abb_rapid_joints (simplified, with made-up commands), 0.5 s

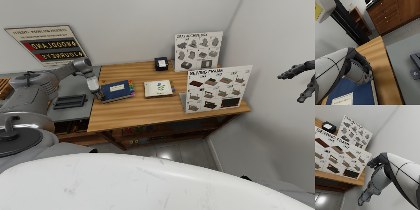R joints 6 136 -28 134 73 -18 61, 488 -465 1254, 0 0 -100, 100 0 0, 104, tips 9 -10 133, 25 112 135, 7 113 135, -11 113 131. L joints 47 59 -63 38 -75 102 19, 528 522 933, 0 -1 -100, 81 59 -1, 14, tips 16 -37 134, 26 -65 136, 7 -68 136, -11 -43 71. Torso joints 881. Base. Head 9 57. Camera 123 12 1565, 53 9 -84, 16 -99 0
T_ROB_R: MoveAbsJ [6.0,135.7,-27.8,134.4,73.0,-18.1,60.5], v10, fine, tool0;
T_ROB_R: g_MoveTo 103.7;
T_ROB_R: Set_thumb [8.8,-10.0,133.1];
T_ROB_R: Set_index [24.9,112.2,134.9];
T_ROB_R: Set_middle [6.5,112.7,135.3];
T_ROB_R: Set_ring [-11.4,113.1,131.3];
T_ROB_L: MoveAbsJ [46.5,59.2,-62.9,37.8,-74.9,101.7,18.9], v10, fine, tool0;
T_ROB_L: g_MoveTo 13.6;
T_ROB_L: Set_thumb [16.3,-36.7,134.4];
T_ROB_L: Set_index [25.7,-64.7,135.8];
T_ROB_L: Set_middle [7.3,-68.4,136.3];
T_ROB_L: Set_ring [-11.0,-43.1,71.0];
Set_torso [880.5];
Set_base [0.0,0.0,0.0];
Set_head [9.2,57.3];

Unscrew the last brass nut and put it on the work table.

T_ROB_R: MoveAbsJ [6.1,135.7,-27.9,134.5,73.0,-18.1,60.5], v10, fine, tool0;
T_ROB_L: MoveAbsJ [47.0,59.6,-63.5,39.0,-75.8,102.1,18.1], v10, fine, tool0;
T_ROB_L: g_MoveTo 32.3;
T_ROB_L: Set_thumb [15.2,-27.1,134.4];
T_ROB_L: Set_index [25.7,-74.2,135.7];
T_ROB_L: Set_middle [7.3,-77.0,135.7];
T_ROB_L: Set_ring [-11.0,-43.2,71.2];
